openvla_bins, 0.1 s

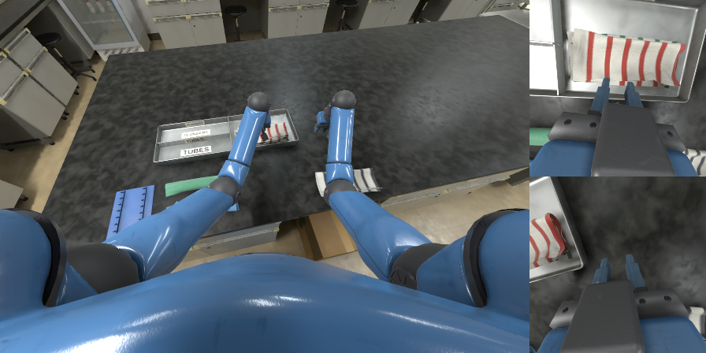R 262 -224 828, -3 14 99, 100 -7 4, 30. L -28 -216 823, -3 14 99, 100 -8 5, 30. Base. Head 0 60. Camera 1489, 0 -50 -87

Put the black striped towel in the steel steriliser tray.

133 132 125 128 126 125 90 135 134 124 128 127 125 88 128 128 128 128 128
